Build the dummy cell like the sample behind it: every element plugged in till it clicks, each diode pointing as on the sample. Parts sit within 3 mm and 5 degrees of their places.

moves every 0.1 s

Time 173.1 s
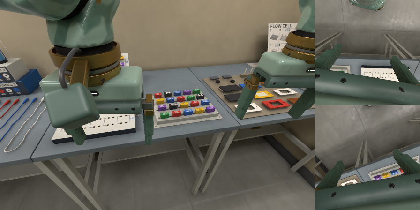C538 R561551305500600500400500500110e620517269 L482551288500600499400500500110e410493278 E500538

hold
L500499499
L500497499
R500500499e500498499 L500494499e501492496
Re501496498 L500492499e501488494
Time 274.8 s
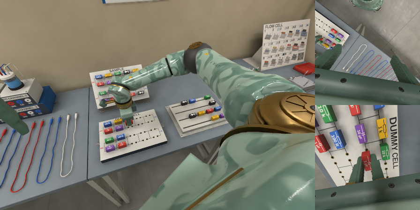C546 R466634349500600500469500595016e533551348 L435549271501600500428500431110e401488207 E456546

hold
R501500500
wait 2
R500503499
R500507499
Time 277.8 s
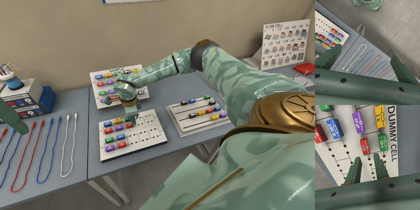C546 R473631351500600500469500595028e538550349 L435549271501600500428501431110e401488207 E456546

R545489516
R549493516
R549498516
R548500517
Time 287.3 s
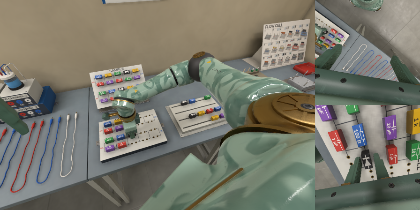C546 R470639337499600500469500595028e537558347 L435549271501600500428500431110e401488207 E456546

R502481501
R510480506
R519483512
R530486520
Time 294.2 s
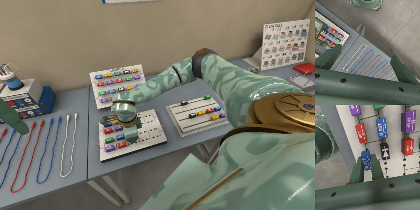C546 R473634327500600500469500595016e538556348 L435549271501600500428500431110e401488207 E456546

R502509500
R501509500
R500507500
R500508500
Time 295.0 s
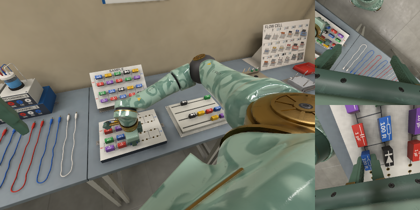C546 R473641327500600501469499595016e537560347 L435549271501600500428501431110e400488207 E456546

R500510500
R500504500
R500498500
R500497500
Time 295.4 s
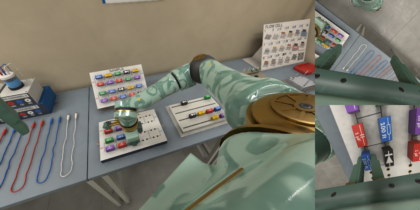C546 R474641327500600500469500595016e538560347 L435549271501600500428500431110e401488207 E456546

hold
hold
hold
R500497500500500500512
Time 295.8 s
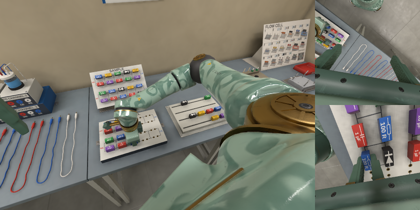C546 R473641327500600500469500595016e538560347 L435549271501600500428500431110e401488207 E456546

hold
hold
hold
R500498500
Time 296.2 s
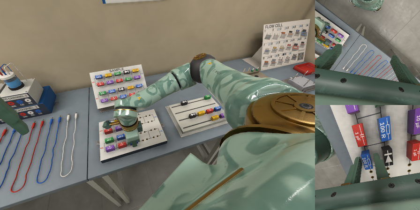C546 R473640327500600500469500595028e538560347 L435549271501600500428500431110e401488207 E456546

R500489500
R502480501
R509479507
R517482515
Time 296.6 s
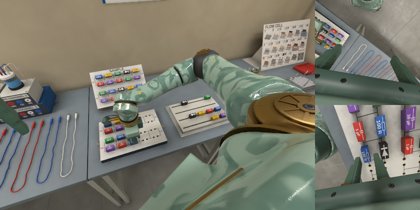C546 R475633329500600500469500595028e541556348 L435549271501600500428501431110e401488207 E456546

R527485526
R536488534
R540494536
R539498536
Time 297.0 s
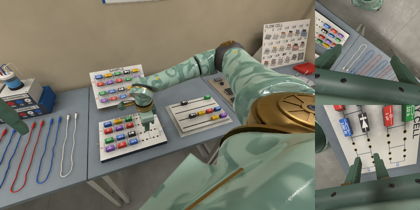C546 R489628342500600500469500595028e558550348 L435549271501600500428501431110e400488207 E456546

R539499536
R539500537
R539500537
R539500536
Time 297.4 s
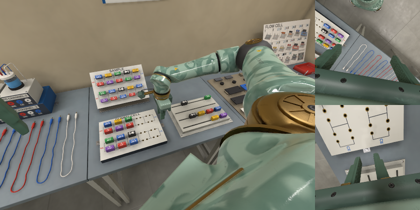C546 R507628358500600500469500595028e573547344 L435549271501600500428501431110e401488207 E456546

R539500536
R539500537
R539500537
R539501536
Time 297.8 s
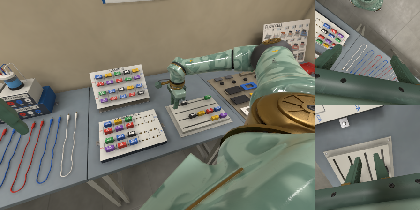C546 R524629375500600499469501595028e581546340 L435549271501600500428501431110e401488207 E456546

R536506533
R531511528501500499500
R522512521
R514509513
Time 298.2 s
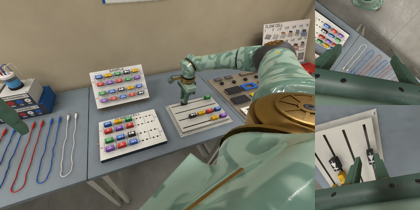C546 R537633387500600499469500595028e582547339 L435549271501600500428500431110e400488207 E456546

R507504506
hold
hold
R499500499
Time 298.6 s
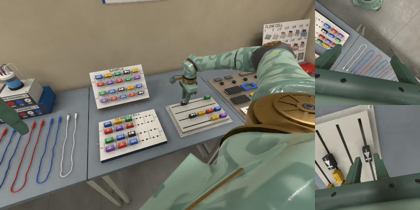C546 R539634389500600500469500595028e582547340 L435549271501600500428500431110e401488207 E456546

R499501499
R500508499
R500514500
R500515500e492501504
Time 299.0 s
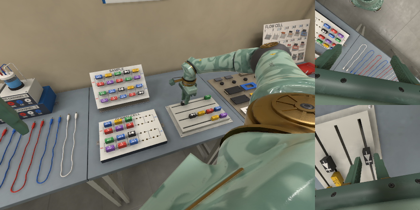C546 R539637389500600500469500595028e580549340 L435549271501600500428500431110e401488207 E456546

R500513500e494502503
R500508500
R500504499
hold
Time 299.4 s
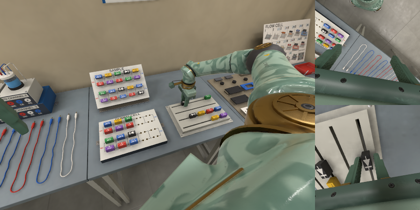C546 R539641389500600500469500595028e579549341 L435548271501600500428500431110e401488207 E456546

hold
R501499500500500500472
hold
hold
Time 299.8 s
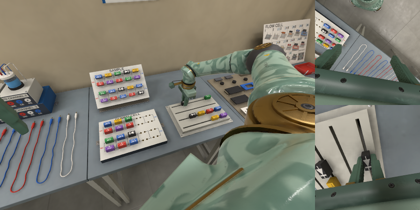C546 R539641389500600500469500595016e579549341 L435548271501600500428500431110e401488207 E456546

R500500499
R500498499
R500491499
R500482500
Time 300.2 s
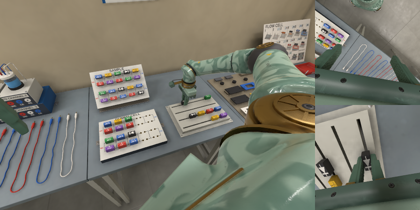C546 R539639389500600500469500595016e580549341 L435548271501600500428500431110e401488207 E456546

R500475500
R498472499
R492480497
R485491494
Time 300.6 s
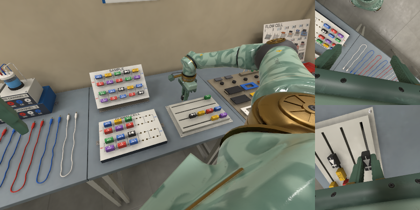C546 R536629388500600500469500595016e582545339 L435548271501600500428500431110e401488207 E456546

R473496489
R462495485
R456496483
R455499482
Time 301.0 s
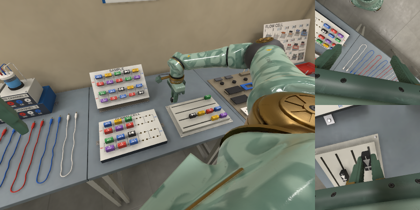C546 R520628381501600500469500595016e577546342 L435548271501600500428500431110e401488207 E456546

R454500481
R455500481500500501500e472501510
R455500481
R454499482
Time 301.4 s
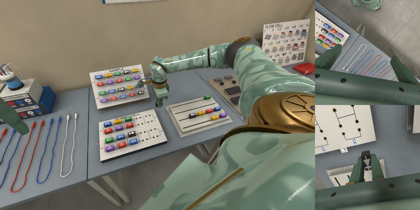C546 R500628373500600500469500595016e564547347 L435549271501600500428500431110e401488207 E456546

R455501481
R456502482
R459507483
R464512485
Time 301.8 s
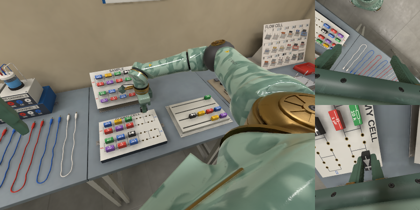C546 R481630365500600500469500595016e549550349 L435549271501600500428500431110e401488207 E456546

R475512489
R485509493
R493504497
hold
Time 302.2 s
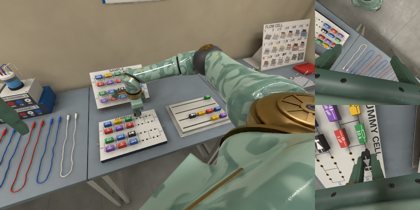C546 R475634363500600500469500595016e541553349 L435549271501600500428500431110e401488207 E456546

hold
R501503500
R501507500
R500507500
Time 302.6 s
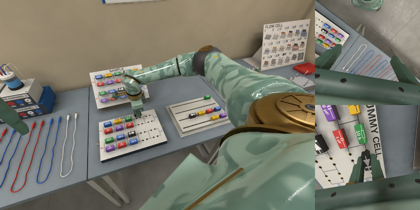C546 R475636363500600500469500595016e541554348 L435549271501600500428500431110e401488207 E456546

R500506500
R500508499
R500511499
R500515500
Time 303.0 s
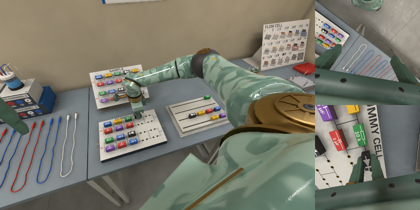C546 R475640363500600500469500595016e540556348 L435549271501600500428500431110e400488207 E456546

R500518500
R500515500
R500510500
R500504500
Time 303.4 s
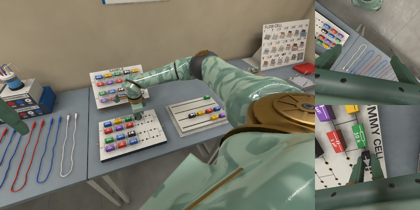C546 R474641364500600500469500595016e539557348 L435549271501600500428501431110e400488208 E456546

R500497500
R500496500
hold
hold
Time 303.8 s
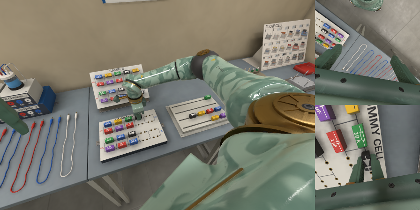C546 R475641363500600500469500595016e540557348 L435549271501600500428500431110e401488207 E456546

hold
R500496500500500500512
hold
hold
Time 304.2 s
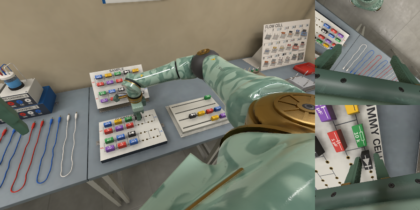C546 R475640363500600500469500595028e540556348 L435549271501600500428500431110e401488207 E456546

R500500499
R500499499
R500489500
R502480501
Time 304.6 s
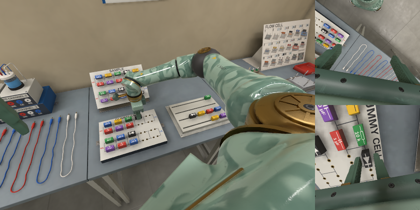C546 R475637363500600500469500595028e540555348 L435549271501600500428500431110e401488207 E456546

R511480503
R521483507
R534486512
R544487516
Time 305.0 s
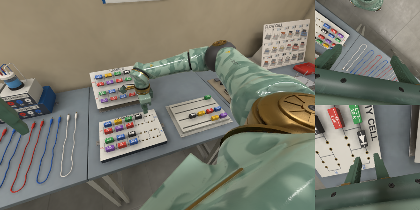C546 R486629367500600500469500595028e550550349 L435549271501600500428501431110e401488207 E456546

R548493517
R548498517
R548500517
R547499518
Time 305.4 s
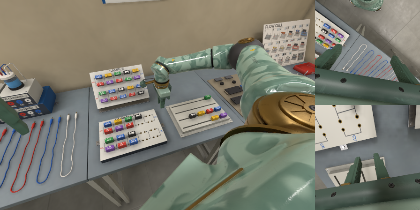C546 R507628375500600500469500595028e567548346 L435549271501600500428501431110e401488207 E456546

R547499518
R548500517
R548500517
R548499518
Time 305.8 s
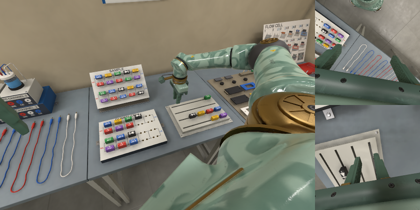C546 R528628383500600500469500595028e579546341 L435549271501600500428501431110e400488207 E456546

R548499518
R548500518
R547500517
R547499517
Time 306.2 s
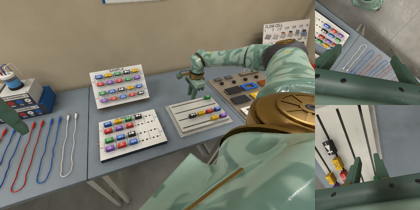C546 R549628391499600500469500595028e587545337 L435549271501600500428501431110e400488207 E456546

R548499518
R547501518
R543507516500500499500
R538512513
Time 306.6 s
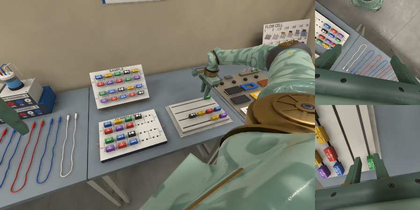C546 R569631399499600499469501595028e589545335 L435549271501600500428501431110e400488207 E456546

R528512510501500499500
R517509506
R507504503
hold
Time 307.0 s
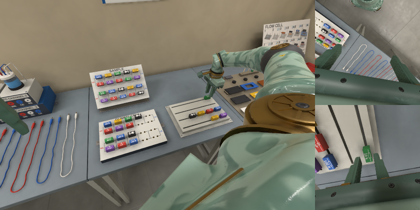C546 R576634401500600500469500595028e587548337 L435549271501600500428500431110e401488207 E456546

R500499500
hold
R500501500
R500508499
R500514499
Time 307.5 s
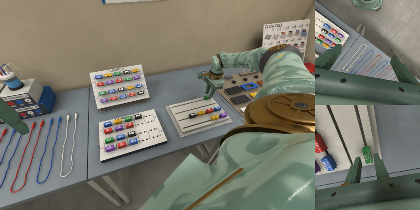C546 R576636401500600500469500595028e586548337 L435549271501600500428500431110e401488207 E456546

R499515499
R500513500
R500508500e493502505
R501504500
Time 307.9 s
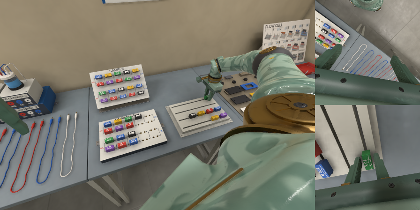C546 R575641401500600500469500595028e583550338 L435549271501600500428500431110e400488207 E456546

hold
R500500499
R500499499500500500472
hold
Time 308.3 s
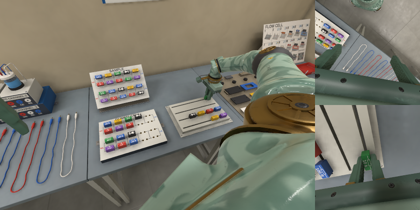C546 R576642401500600500469500595016e583550339 L435549271501600500428500431110e401488207 E456546

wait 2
R500498500
R500491500
R499482500
R500475499
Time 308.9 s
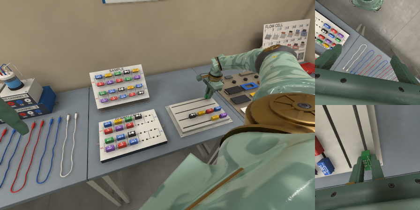C546 R575638401500600500469500595016e585548338 L435549271501600500428500431110e401488207 E456546

R499472499
R492480496
R484491492
R471495486
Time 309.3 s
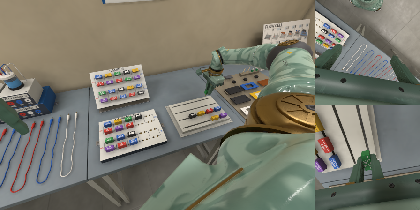C546 R572629399500600500468500595016e589545335 L435549271501600500428500431110e400488207 E456546

R461496481
R455497478
R453499476
R453500476499500501500
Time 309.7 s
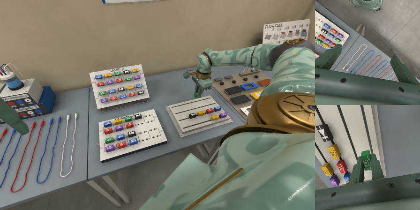C546 R553628390501600501469500595016e590544335 L435549271501600500428500431110e401488207 E456546

R453500476
R453500477
R453500477
R453499476
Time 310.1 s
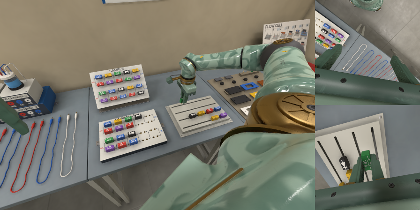C546 R532628380500600500469500595016e584545338 L435549271501600500428500431110e401488207 E456546

R453499476e477500513
R453500477500500501500
R453500478
R453500477
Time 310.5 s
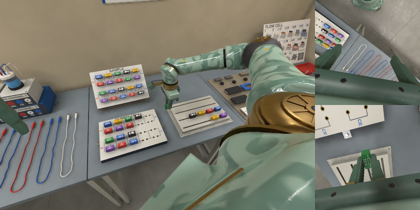C546 R512628370500600500469500595016e574546344 L435549271501600500428500431110e401488207 E456546

R453499476
R454500476
R454502477
R458507479
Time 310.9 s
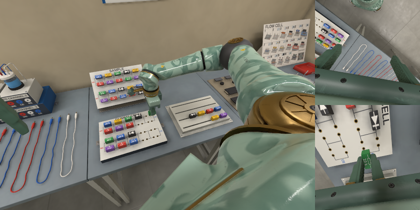C546 R491628359500600500469500595016e558549348 L435548271501600500428500431110e401488207 E456546

R464512482
R474511487
R484508491
R492504496
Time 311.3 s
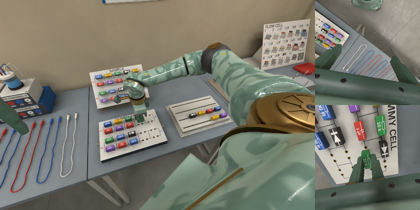C546 R479633353500600500469500595016e546552349 L435549271501600500428500431110e401488207 E456546

hold
hold
hold
R502500500501500496500
